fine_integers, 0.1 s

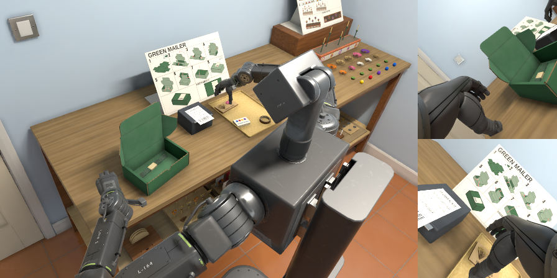R 599 -442 906, 4 1 -100, 100 -3 3, 73, tips 12 -4 104, 18 82 106, 3 82 106, -11 83 102, -23 80 90. L 507 224 923, 45 -20 -87, -79 35 -50, 53, tips 12 -6 104, 18 -73 105, 3 -72 105, -10 -72 103, -23 -74 92. Base. Camera -147 551 1770, 47 -57 -67, -74 -67 5
59859,-44170,90590,22446,21755,532,7334,1233,-390,10431,1784,8192,10576,341,8216,10560,-1080,8255,10243,-2284,7989,8977,50684,22447,92302,-15174,23427,-6241,5346,1236,-643,10431,1775,-7262,10543,322,-7236,10513,-1002,-7229,10257,-2282,-7449,9187,0,0,0

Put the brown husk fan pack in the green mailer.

62171,-49916,90545,22820,21574,108,7338,1239,-381,10435,1781,8210,10572,344,8234,10559,-1077,8273,10240,-2327,8229,8873,50698,22451,92292,-15172,23430,-6236,5384,1240,-649,10433,1740,-7335,10468,319,-7266,10509,-1001,-7244,10258,-2280,-7447,9191,4,-10,2
